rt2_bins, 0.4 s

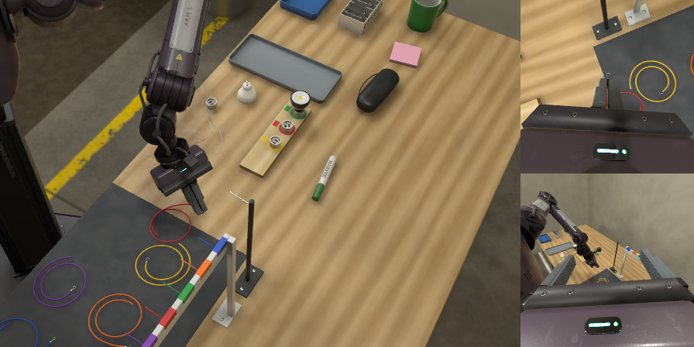R 359 -48 552, 10 98 -19, 98 -7 17, 110. L 354 395 108, 45 21 -87, 20 -97 -13, 3. Camera 1079 178 1241, -54 26 -80, 39 92 4

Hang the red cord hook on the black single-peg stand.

0 128 128 161 128 128 128 0 128 128 160 128 128 128 254
